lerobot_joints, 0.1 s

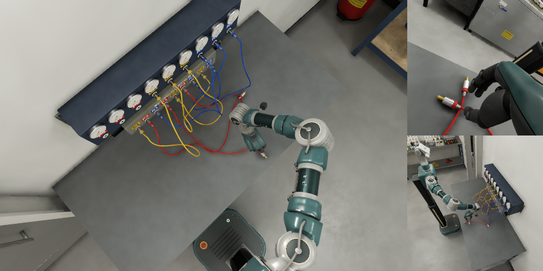R joints 77 63 -118 78 -77 88 23, 347 -434 69, -6 -10 -99, -99 16 5, 24, tips 15 27 124, 24 66 125, 6 66 125, -10 40 66, -22 39 60. Torso joints 866. Base. Camera 326 -86 1322, 16 -15 -97, -69 -72 0
{"j1.pos": 76.5, "j2.pos": 63.0, "j3.pos": -118.4, "j4.pos": 78.0, "j5.pos": -76.6, "j6.pos": 88.0, "j7.pos": 22.8, "grip.pos": 25, "thumb_x.pos": 15.0, "thumb_y.pos": 27.3, "thumb_z.pos": 124.5, "index_x.pos": 23.8, "index_y.pos": 66.2, "index_z.pos": 125.2, "middle_x.pos": 6.3, "middle_y.pos": 66.3, "middle_z.pos": 124.9, "ring_x.pos": -10.1, "ring_y.pos": 40.4, "ring_z.pos": 66.2, "little_x.pos": -21.7, "little_y.pos": 39.3, "little_z.pos": 59.6, "t1.pos": 865.9, "forward.pos": 0.0, "left.pos": 0.0, "turn_left.pos": 0.0}

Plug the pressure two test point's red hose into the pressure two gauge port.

{"j1.pos": 74.8, "j2.pos": 62.6, "j3.pos": -118.6, "j4.pos": 76.7, "j5.pos": -76.9, "j6.pos": 86.3, "j7.pos": 21.8, "grip.pos": 25, "thumb_x.pos": 15.0, "thumb_y.pos": 26.8, "thumb_z.pos": 124.5, "index_x.pos": 23.8, "index_y.pos": 66.2, "index_z.pos": 125.2, "middle_x.pos": 6.3, "middle_y.pos": 66.2, "middle_z.pos": 124.9, "ring_x.pos": -10.2, "ring_y.pos": 40.0, "ring_z.pos": 65.9, "little_x.pos": -21.5, "little_y.pos": 39.4, "little_z.pos": 59.6, "t1.pos": 866.0, "forward.pos": 0.0, "left.pos": 0.0, "turn_left.pos": 0.0}
